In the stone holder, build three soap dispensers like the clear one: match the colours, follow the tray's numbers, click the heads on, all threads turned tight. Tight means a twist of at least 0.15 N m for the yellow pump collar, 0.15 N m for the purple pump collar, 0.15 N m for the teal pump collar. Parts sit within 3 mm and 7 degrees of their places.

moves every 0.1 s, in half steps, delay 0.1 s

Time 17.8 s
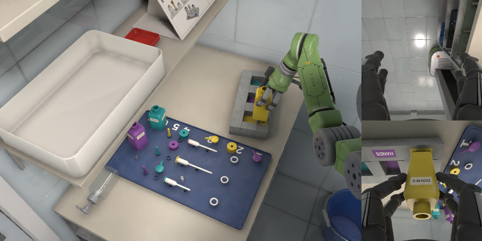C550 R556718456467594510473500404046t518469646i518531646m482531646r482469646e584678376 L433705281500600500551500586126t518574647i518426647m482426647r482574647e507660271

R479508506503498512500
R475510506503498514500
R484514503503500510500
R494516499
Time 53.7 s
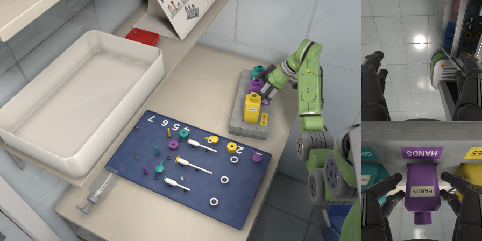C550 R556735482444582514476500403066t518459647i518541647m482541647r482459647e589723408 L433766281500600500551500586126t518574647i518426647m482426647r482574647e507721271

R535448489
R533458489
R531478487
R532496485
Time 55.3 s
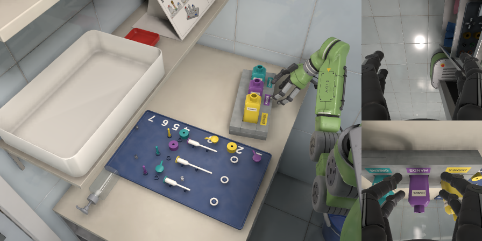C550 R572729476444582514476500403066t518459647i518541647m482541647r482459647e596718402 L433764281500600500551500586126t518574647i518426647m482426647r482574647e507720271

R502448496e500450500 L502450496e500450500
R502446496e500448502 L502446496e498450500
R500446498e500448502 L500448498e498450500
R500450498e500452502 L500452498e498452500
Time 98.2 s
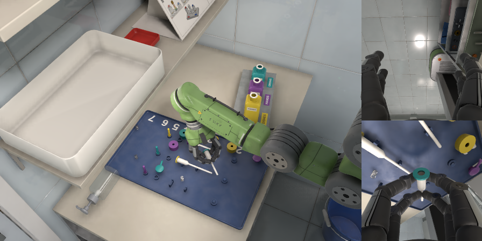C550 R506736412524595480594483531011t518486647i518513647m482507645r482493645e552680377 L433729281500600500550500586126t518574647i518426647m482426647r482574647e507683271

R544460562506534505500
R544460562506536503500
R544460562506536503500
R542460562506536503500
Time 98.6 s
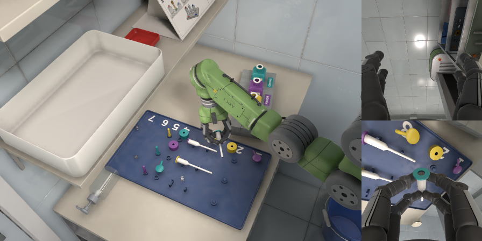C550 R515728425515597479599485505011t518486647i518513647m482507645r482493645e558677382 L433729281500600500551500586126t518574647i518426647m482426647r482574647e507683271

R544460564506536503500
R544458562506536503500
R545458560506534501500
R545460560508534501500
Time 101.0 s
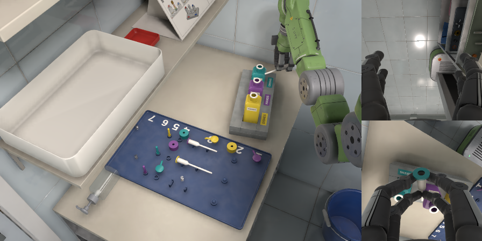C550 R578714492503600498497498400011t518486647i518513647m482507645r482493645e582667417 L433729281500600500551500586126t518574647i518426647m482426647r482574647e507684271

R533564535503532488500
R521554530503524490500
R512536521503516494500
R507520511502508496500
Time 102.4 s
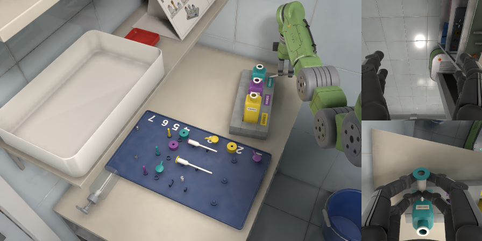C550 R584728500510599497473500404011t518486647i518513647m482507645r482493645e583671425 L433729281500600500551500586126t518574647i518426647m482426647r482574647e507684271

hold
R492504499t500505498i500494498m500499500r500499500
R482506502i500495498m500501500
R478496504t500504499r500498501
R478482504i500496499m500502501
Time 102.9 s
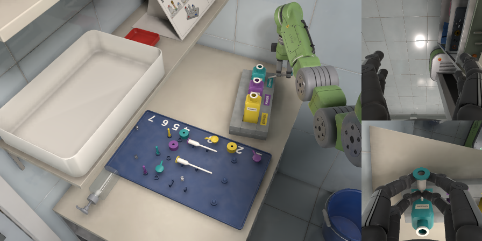C550 R582729501510599497474500404011t518486647i518514647m482507645r482492645e582671425 L433729281500600500551500586126t518574647i518426647m482426647r482574647e507684271

R476470504502500504500t500503499
R474462504503500510500i500496499m500502501r500499500
R469458505504500518500r500499500
R463458507506500525500
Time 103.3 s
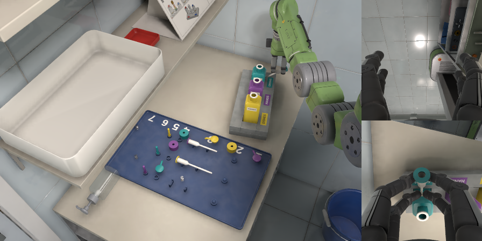C550 R577724502507600498473500404012t518486647i518514647m482509646r482491646e580668427 L433729281500600500551500586126t518574647i518426647m482426647r482574647e507684271

R457462510507500529500r500499500
R455470510509500529500
R463480509508500525500
R476488504505500516500
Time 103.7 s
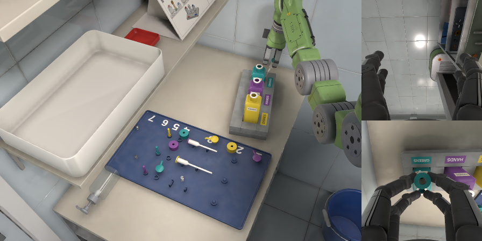C550 R566716505486599504474500404011t518487647i518514647m482510646r482490646e581668427 L433729281500600500551500586126t518574647i518426647m482426647r482574647e507684271

R494488499502500504500t500502499
R507482495499500494500
R513468493495500484500m500501500
R511454493494500477500
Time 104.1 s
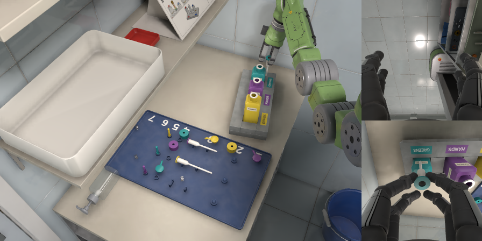C550 R565714506483599504474500404011t518487647i518514647m482510646r482490646e581667427 L433729281500600500551500586126t518574647i518426647m482426647r482574647e507684271

R502444496494500477500
R492442499496500482500
R488456499497500490500
R488472499
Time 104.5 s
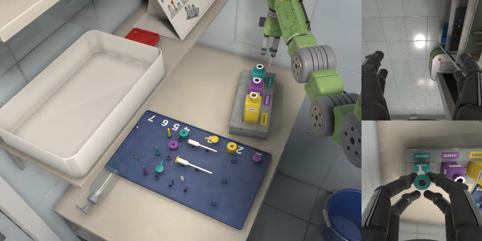C550 R566704506498600501473500404011t518486647i518514647m482511646r482490646e577655430 L433729281500600500550500586126t518574647i518426647m482426647r482574647e507684271

R494486499
hold
hold
hold
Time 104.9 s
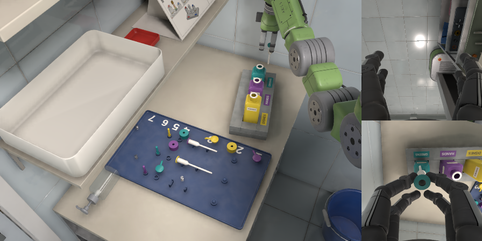C550 R564700506500600500473500404011t518486647i518514647m482511646r482490646e575652431 L433729281500600500551500586126t518574647i518426647m482426647r482574647e507684271

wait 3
R496498498
R488498501498500502500
R478500504494500501500
R469502507494500501500
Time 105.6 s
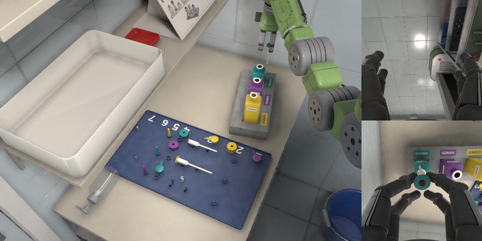C550 R562700506499600499474499404011t518486647i518514647m482511646r482490646e575651432 L433729281500600500550500586126t518574647i518426647m482426647r482574647e507684271

R473500506496500502500
R482500502498500502500
R492506497e495498506 Le498498500
R500516496e498516502 Le498496500
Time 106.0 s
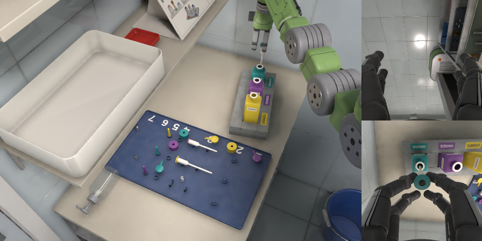C550 R557701508499600495474494404011t518486647i518514647m482511646r482490646e572643435 L433729281500600500551500586126t518574647i518426647m482426647r482574647e507684271

R502528496e500520502 Le498496500
R502534496
R500542496
R500548496
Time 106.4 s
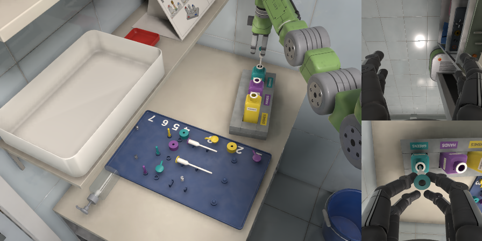C550 R557708508498600495474495404011t518486647i518514647m482511646r482490646e572648435 L433729281500600500551500586126t518574647i518426647m482426647r482574647e507684271

R500540496
R501530494e500490504
R501526494
R501526492
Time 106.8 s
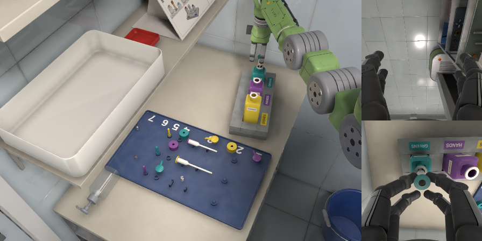C550 R557716508498600495474494404011t518486647i518514647m482511646r482490646e572648435 L433729281500600500551500586126t518574647i518426647m482426647r482574647e507683271

R501526492500502502500
R501518494
R501510494
hold
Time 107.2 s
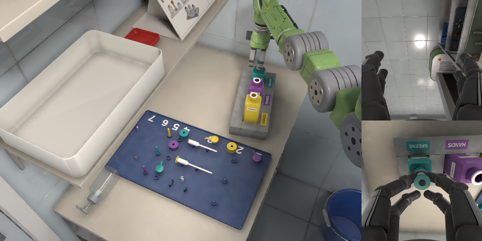C550 R556722508497600495473494404011t518486647i518514647m482511646r482490646e572650435 L433729281500600500551500586126t518574647i518426647m482426647r482574647e507683271

hold
Rt500501500i500497499
Ri500499500
Rt500499500i500501500
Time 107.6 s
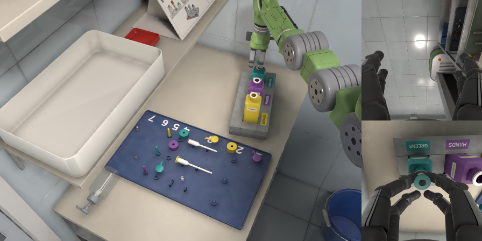C550 R556722508497600495473494404011t518486647i518514647m482511646r482490646e572650435 L433729281500600500551500586126t518574647i518426647m482426647r482574647e507683271

Ri500502500m500502500r500498500
Rt500498500i500502500m500503500r500497500
Rt500497500i500502500m500504500r500496500
Rt500493500i500506499m500506500r500493500
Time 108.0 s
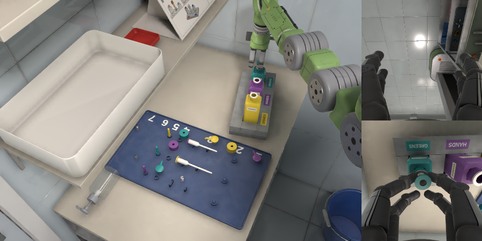C550 R556722508498600495473494404014t518486646i518516648m482512646r482488646e572650435 L433729281500600500551500586126t518574647i518426647m482426647r482574647e507683271

R502498496t500487500i500509499m500511501r500489501
Rt500490500r500490501
Rt500496500r500493501
Rm500503500
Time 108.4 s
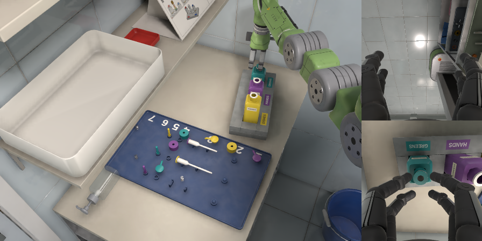C550 R557722508497600495473494404034t518474647i518524647m482522647r482478646e572649435 L433729281500600500551500586126t518574647i518426647m482426647r482574647e507683271

Rm500502500r500498500
hold
Re498510496
R502500496502500498500
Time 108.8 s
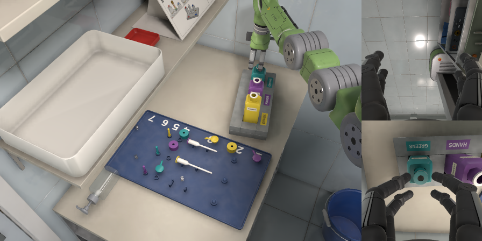C550 R557722508497600495473494404035t518475647i518525647m482525647r482475646e572649435 L433729281500600500551500586126t518574647i518426647m482426647r482574647e507683271

Re498508500
R500500498
R500502498502498500500e498510496
R501502494504498498500e499542494
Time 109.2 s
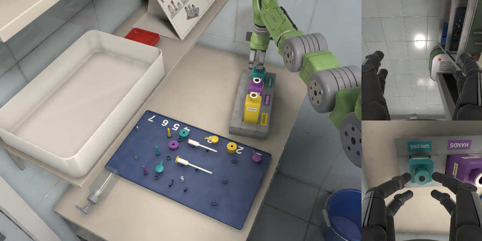C550 R557723508498600496473495404035t518475647i518525647m482525647r482475646e572652435 L433729281500600500551500586126t518574647i518426647m482426647r482574647e507683271

Re499536494
R501498494
hold
hold
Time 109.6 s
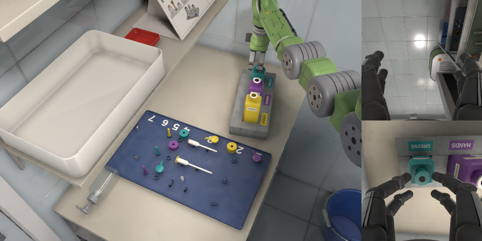C550 R557724508499600497474497404035t518475647i518525647m482525647r482475646e572657434 L433729281500600500551500586126t518574647i518426647m482426647r482574647e507683271

hold
hold
R503496494
hold
hold
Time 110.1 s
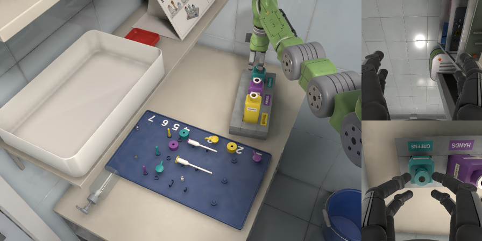C550 R557723508499600498474497404035t518475647i518525647m482525647r482475646e572658433 L433729281500600500551500586126t518574647i518426647m482426647r482574647e507683271

hold
R501484494
R499472494500498500500t500503500i500497500m500497500r500502500
R491466487500488502500t500502500m500498500
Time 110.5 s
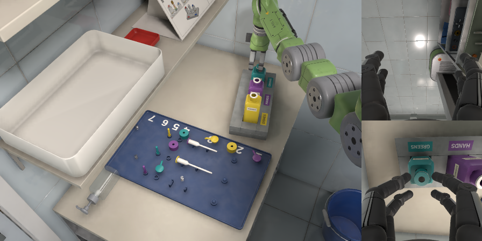C550 R557722508499600498474497404034t518475647i518525647m482525647r482475646e572658433 L433729281500600500551500586126t518574647i518426647m482426647r482574647e507683271

R484466480500478504500m500498500
R476478474500470504500t500503500i500497500m500497500r500503500
R471486471498464502500t500502500r500502500
R469494469498462502500
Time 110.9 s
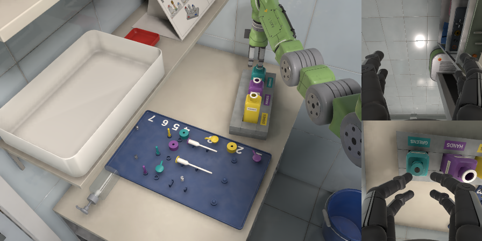C550 R553716505497600497488497401029t518477647i518522647m482522647r482477646e571662431 L433729281500600500551500586126t518574647i518426647m482426647r482574647e507683271

R469498471498464504500t500501500i500497500m500498500r500502500
R469502469498464504500i500499500m500499500r500501500
R469502469498464504500m500501500
R467504469498462504500i500501500m500501500
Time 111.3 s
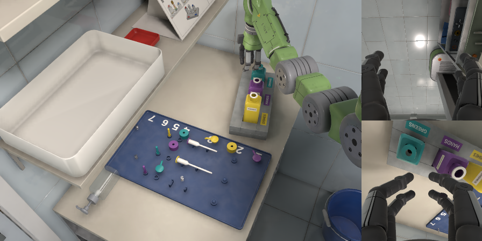C550 R546716499496600495515496401024t518479646i518520647m482520647r482479646e568666428 L433729281500600500551500586126t518574647i518426647m482426647r482574647e507683271

R467506469496462504500
R467510467496464504500
R467514465496464504500
R469518463495464506500
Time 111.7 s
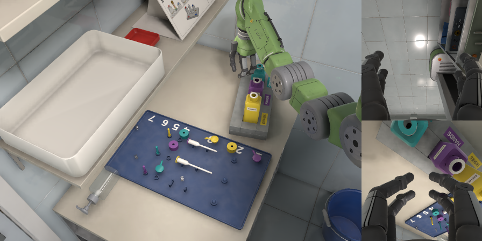C550 R538719492496599491545494411025t518479647i518520647m482521647r482479646e563670425 L433729281500600500551500586126t518574647i518426647m482426647r482574647e508683271

R471522463497464506500
R473526463498464504500
R475530462496464504500
R473534461494464503500
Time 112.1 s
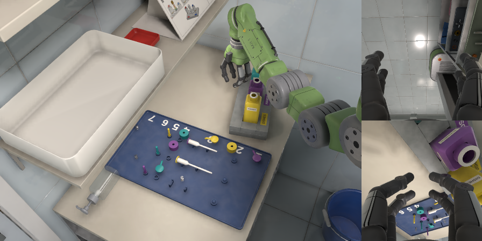C550 R532724485496599487568493427025t518479647i518520647m482521647r482479646e561674421 L433729281500600500551500586126t518574647i518426647m482426647r482574647e508683271

R473536461494464503500
R473534461493462505500
R475534462493464505500
R475534464496464504500
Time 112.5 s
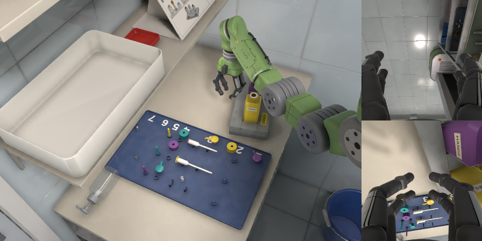C550 R526731478497598482584493446025t518479647i518520647m482521647r482479646e559677418 L433729281500600500551500586126t518574647i518426647m482426647r482574647e508683271

R475534462494464503500
R477530464494464503500
R477528466494464503500
R477526466492464501500
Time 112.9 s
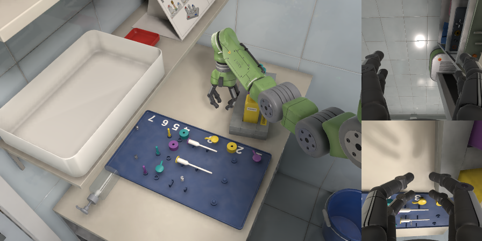C550 R521739470500597477595493470025t518479647i518520647m482521647r482479646e556679416 L433729281500600500551500586126t518574647i518426647m482426647r482574647e508683271

R475520468492464501500
R477514470494466501500
R477512470494466499500
R475506470494464497500
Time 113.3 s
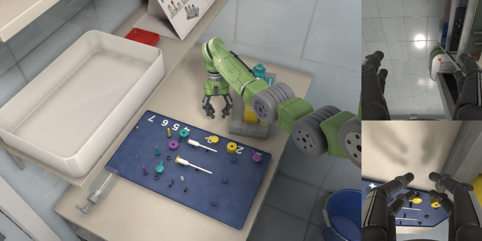C550 R515744463507596472600493500025t518479647i518520647m482521647r482479646e550677414 L433729281500600500551500586126t518574647i518426647m482426647r482574647e508683271

R473502469494464497500
R471498471494464497500
R471494471496464498500
R469494469498462498500
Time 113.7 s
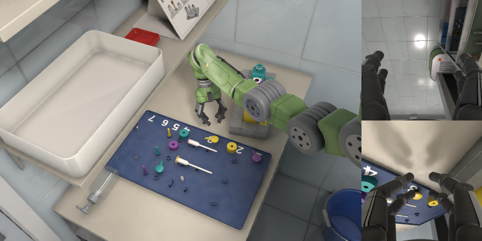C550 R510745458516594471597491524025t518479647i518520647m482521647r482479646e544673414 L433729281500600500551500586126t518574647i518426647m482426647r482574647e508683271

R467494467500462498500
R463494468502464498500
R461498468504464498500
R457498470506462499500
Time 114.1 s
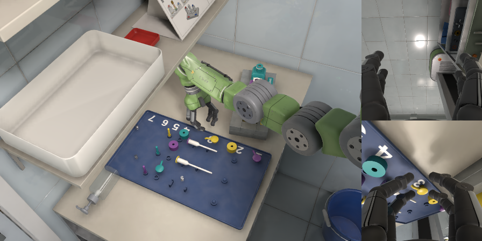C550 R502745452525594476586490550025t518479647i518520647m482521647r482479646e537671410 L433729281500600500551500586126t518574647i518426647m482426647r482574647e508683271

R457498470506462501500
R457496468504464500500
R461498464502464498500
R467496461500464496500
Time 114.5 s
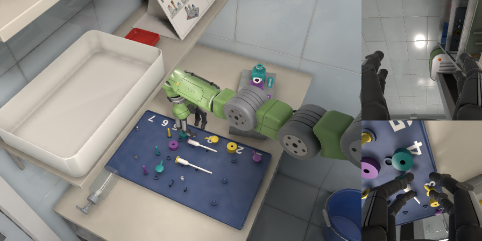C550 R493745446531594487569487571025t518480647i518520647m482521647r482479646e530670403 L433729281500600500551500586126t518574647i518426647m482426647r482574647e508683271

R478496460498464496500
R487496465498472498500
R496496474498482498500
R501496486498490498500
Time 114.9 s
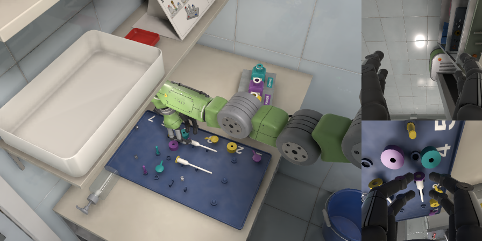C550 R487744439536593495549486586025t518479647i518520647m482521647r482479646e526670397 L433729281500600500551500586126t518574647i518426647m482426647r482574647e508683271

hold
hold
hold
hold
